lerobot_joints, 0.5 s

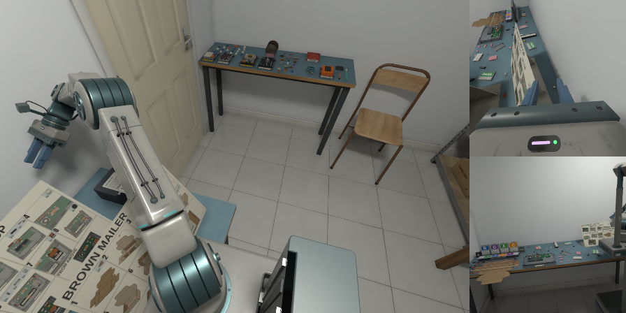R joints 45 55 23 66 37 83 64, 650 -171 305, 19 82 -54, 97 -23 0, 36. Torso joints 606. Base. Head -74 49. Camera -55 75 815, 18 -64 -75, -96 -27 0
{"j1.pos": 44.6, "j2.pos": 54.6, "j3.pos": 22.9, "j4.pos": 65.5, "j5.pos": 36.8, "j6.pos": 82.6, "j7.pos": 63.7, "grip.pos": 33, "t1.pos": 606.1, "forward.pos": 0.0, "left.pos": 0.0, "turn_left.pos": 0.0, "pan.pos": -74.4, "tilt.pos": 48.7}

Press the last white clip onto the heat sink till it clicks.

{"j1.pos": 42.7, "j2.pos": 58.4, "j3.pos": 22.5, "j4.pos": 58.5, "j5.pos": 36.9, "j6.pos": 84.1, "j7.pos": 66.1, "grip.pos": 33, "t1.pos": 606.1, "forward.pos": 0.0, "left.pos": 0.0, "turn_left.pos": 0.0, "pan.pos": -74.4, "tilt.pos": 48.7}
